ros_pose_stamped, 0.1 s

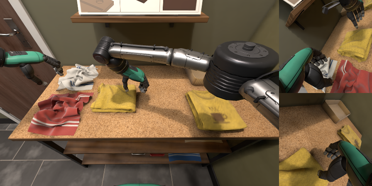R 529 25 883, -4 7 -100, 32 -94 -8, 48, tips 15 15 125, 21 78 125, 4 78 125, -13 79 121, -27 81 109. L 506 342 963, 14 -11 -98, -76 62 -18, 50, tips 15 -14 124, 21 -79 125, 4 -79 125, -13 -80 121, -28 -82 109. Base. Head 0 38. Camera 159 0 1255, 67 0 -74, 0 -100 0
right_pose: {position: {x: 0.5289, y: 0.0252, z: 0.8829}, orientation: {x: -0.986, y: -0.163, z: 0.012, w: 0.039}}
right_gripper: {position: 0.0483}
right_thumb: {thumb_x: 0.0148, thumb_y: 0.0151, thumb_z: 0.1245}
right_index: {index_x: 0.0208, index_y: 0.0784, index_z: 0.1253}
right_middle: {middle_x: 0.0038, middle_y: 0.0783, middle_z: 0.1252}
right_ring: {ring_x: -0.0125, ring_y: 0.0788, ring_z: 0.1212}
right_little: {little_x: -0.0274, little_y: 0.0811, little_z: 0.1093}
left_pose: {position: {x: 0.5059, y: 0.3423, z: 0.9632}, orientation: {x: -0.427, y: 0.900, z: -0.080, w: 0.041}}
left_gripper: {position: 0.0499}
left_thumb: {thumb_x: 0.0150, thumb_y: -0.0143, thumb_z: 0.1243}
left_index: {index_x: 0.0208, index_y: -0.0794, index_z: 0.1251}
left_middle: {middle_x: 0.0036, middle_y: -0.0789, middle_z: 0.1251}
left_ring: {ring_x: -0.0125, ring_y: -0.0800, ring_z: 0.1213}
left_little: {little_x: -0.0278, little_y: -0.0819, little_z: 0.1091}
base: {forward: 0.0000, left: 0.0000, turn_left: 0.000}
head: {pan: 0.000, tilt: 0.661}

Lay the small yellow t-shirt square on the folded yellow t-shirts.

right_pose: {position: {x: 0.5304, y: 0.0308, z: 0.8765}, orientation: {x: -0.995, y: -0.089, z: 0.008, w: 0.043}}
right_gripper: {position: 0.0482}
right_thumb: {thumb_x: 0.0147, thumb_y: 0.0152, thumb_z: 0.1245}
right_index: {index_x: 0.0207, index_y: 0.0788, index_z: 0.1252}
right_middle: {middle_x: 0.0038, middle_y: 0.0782, middle_z: 0.1252}
right_ring: {ring_x: -0.0126, ring_y: 0.0786, ring_z: 0.1212}
right_little: {little_x: -0.0273, little_y: 0.0810, little_z: 0.1093}
left_pose: {position: {x: 0.5057, y: 0.3422, z: 0.9635}, orientation: {x: -0.427, y: 0.900, z: -0.080, w: 0.041}}
left_gripper: {position: 0.0503}
left_thumb: {thumb_x: 0.0152, thumb_y: -0.0139, thumb_z: 0.1243}
left_index: {index_x: 0.0208, index_y: -0.0797, index_z: 0.1251}
left_middle: {middle_x: 0.0036, middle_y: -0.0789, middle_z: 0.1250}
left_ring: {ring_x: -0.0125, ring_y: -0.0803, ring_z: 0.1213}
left_little: {little_x: -0.0270, little_y: -0.0816, little_z: 0.1091}
base: {forward: 0.0002, left: 0.0001, turn_left: 0.000}
